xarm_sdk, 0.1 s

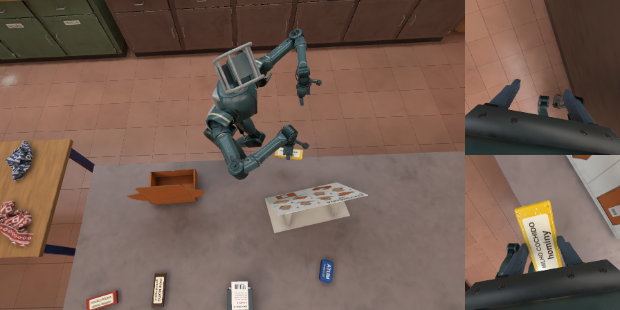R 451 -171 139, 13 4 -99, 30 -96 0, 57. L 378 244 88, 27 0 -96, 0 -100 0, 85. Base. Camera 528 -813 1414, -24 34 -91, 87 50 -4
right.set_servo_cartesian([451.1, -171.5, 139.3, 180.0, -8.1, 17.2])
right.set_gripper_position(444)
left.set_servo_cartesian([378.0, 244.4, 88.2, -179.8, -15.7, -0.3])
left.set_gripper_position(660)
base.move(0.0, 0.0, 0.0)

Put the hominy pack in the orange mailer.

right.set_servo_cartesian([450.9, -171.7, 139.8, 180.0, -8.1, 17.2])
right.set_gripper_position(367)
left.set_servo_cartesian([377.7, 244.2, 88.4, -179.8, -15.7, -0.3])
base.move(-49.4, -17.6, 1.4)
